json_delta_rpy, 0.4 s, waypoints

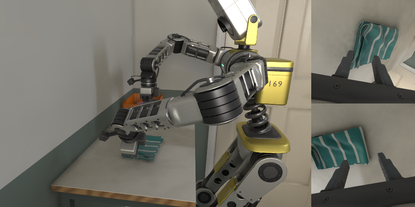R 413 38 924, 0 3 -100, 1 -100 -3, 61. L 409 238 849, 0 -67 -74, 0 -74 67, 40. Base. Camera 208 968 1227, 18 -95 -26, -98 -19 2

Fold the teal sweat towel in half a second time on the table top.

{"right": {"position": {"x": -0.1, "y": 0.0, "z": -0.1}, "rotation": {"roll": -0.1, "pitch": 0.0, "yaw": 0.0}}, "left": {"position": {"x": -15.5, "y": 10.1, "z": 24.1}, "rotation": {"roll": 18.7, "pitch": 0.5, "yaw": -0.3}, "grip": 0.52}, "base": {"forward": 0.1, "left": 0.0, "turn_left": 0.0}}
